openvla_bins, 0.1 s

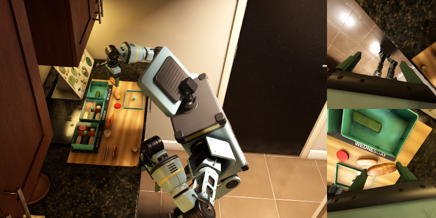R -311 -175 2173, -6 74 67, -56 -58 59, 80. L -56 300 1504, -6 74 67, -50 -61 62, 110. Base. Camera 1446, 6 -74 -67

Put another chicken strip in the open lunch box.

117 136 120 126 149 147 184 128 128 128 128 128 128 255 128 128 128
